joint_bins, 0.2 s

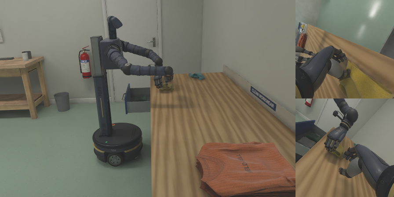R joints 57 57 -52 57 129 -92 -92, 535 -375 916, 1 37 -93, 4 93 37, 38, tips 15 20 124, 21 73 125, 4 74 125, -13 74 122, -28 76 109. L joints 74 -12 -89 64 83 -58 -46, 474 -233 848, 29 7 -96, 39 90 18, 34, tips 15 -22 124, 21 -71 125, 4 -72 125, -12 -72 121, -27 -74 109. Torso joints 664. Base. Camera 479 -2319 1490, -5 94 -34, 100 4 -4

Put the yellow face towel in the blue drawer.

128 128 128 129 128 128 129 101 128 128 128 128 128 128 128 128 128 128 128 128 128 128 128 128 130 137 131 132 129 138 107 128 130 128 128 127 128 128 127 128 128 126 128 128 126 128 128 128 128 128
